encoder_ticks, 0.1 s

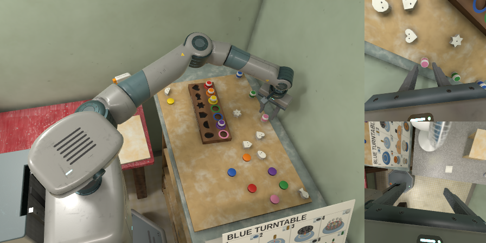R joints 14 134 11 97 138 -107 13, 344 -495 1340, 0 0 -100, 0 -100 0, 128. L joints 102 32 -115 65 -82 74 -112, 789 333 924, 14 10 -98, -59 81 0, 48. Torso joints 666. Base. Camera 167 -302 1888, 19 56 -81, 97 -24 6
2210,3569,2170,3153,3617,835,2198,128,3203,2410,741,2786,1111,2884,769,48,666,0,0,2048

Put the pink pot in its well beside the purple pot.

2210,3569,2170,3153,3617,835,2198,128,3186,2408,739,2784,1103,2868,773,48,666,0,0,2048
